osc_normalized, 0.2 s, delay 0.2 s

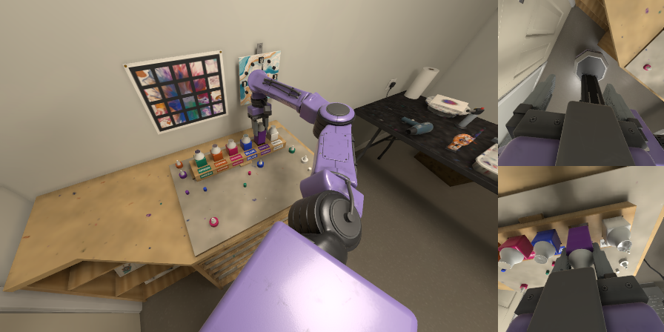R 451 -599 1005, -16 7 -99, -40 -91 0, 43. L 360 201 1229, 0 0 -100, 0 -100 0, 94. Base. Head -52 48. Camera 99 -62 1480, 41 -52 -75, -79 -62 0

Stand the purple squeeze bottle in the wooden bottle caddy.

[-0.001, -0.004, -0.102, 0.000, 0.000, 0.000, 0.15, 0.000, 0.000, 0.000, 0.000, 0.000, 0.000, -1.00, 0.000, 0.000, 0.000, 0.000, 0.000]
